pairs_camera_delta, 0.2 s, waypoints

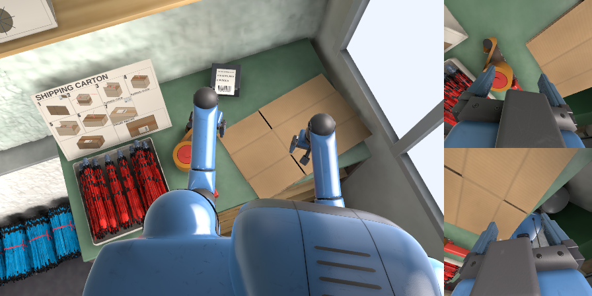R 297 15 1371, 0 37 93, 96 25 -10, 94. L -49 -67 1399, 0 37 93, 96 25 -10, 94. Base. Camera 1416, 0 -37 -93

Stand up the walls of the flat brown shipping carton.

R: position x=+3 y=-3 z=+6 rotation rx=+0.0 ry=-0.7 rz=-1.9 | L: position x=+9 y=+4 z=+4 rotation rx=+0.0 ry=-2.2 rz=-5.6 grip=-14 | base forward=+1 left=+0 turn_left=+0.0
